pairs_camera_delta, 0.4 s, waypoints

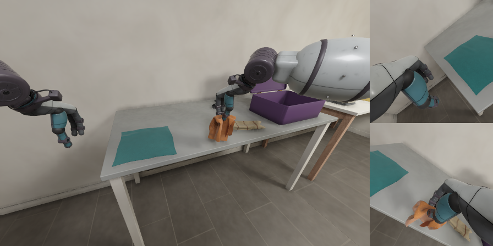R 174 -30 606, 0 88 47, -34 -44 83, 0, tips 22 51 151, 30 71 154, 7 69 154. L -414 50 494, -1 88 47, 22 46 -86, 56, tips 21 -20 153, 30 -96 155, 5 -96 155. Base. Head -16 28. Camera 1209, 0 -88 -47

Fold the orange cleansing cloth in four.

R: position x=+0 y=+0 z=+0 rotation rx=+0.4 ry=-0.2 rz=+0.4 thumb thumb_x=+2 thumb_y=+18 thumb_z=-8 index index_x=-1 index_y=-14 index_z=-6 middle middle_x=+0 middle_y=-7 middle_z=-3 | L: position x=+1 y=+0 z=+1 rotation rx=+0.3 ry=-0.3 rz=-0.1 grip=-1 thumb thumb_x=+0 thumb_y=+0 thumb_z=+0 index index_x=+0 index_y=+0 index_z=+0 middle middle_x=+0 middle_y=+0 middle_z=+0 | base forward=+0 left=+0 turn_left=+0.0
